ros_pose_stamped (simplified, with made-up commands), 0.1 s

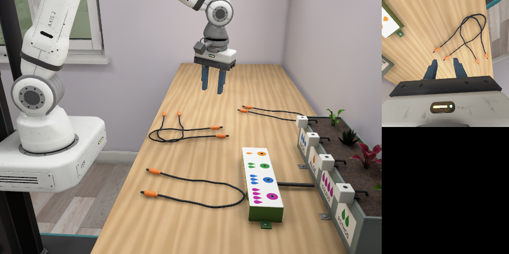R 536 117 175, -6 13 -99, -91 40 11, 40. Base. Camera 544 -823 464, -7 91 -41, 100 8 0
pose: {position: {x: 0.5364, y: 0.1167, z: 0.1752}, orientation: {x: -0.542, y: 0.837, z: 0.072, w: 0.013}}
gripper: {position: 0.0399}
base: {forward: 0.0000, left: 0.0000, turn_left: 0.000}

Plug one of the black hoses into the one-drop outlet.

pose: {position: {x: 0.5624, y: 0.1674, z: 0.1589}, orientation: {x: -0.628, y: 0.773, z: 0.088, w: 0.024}}
base: {forward: -0.0001, left: 0.0000, turn_left: 0.000}
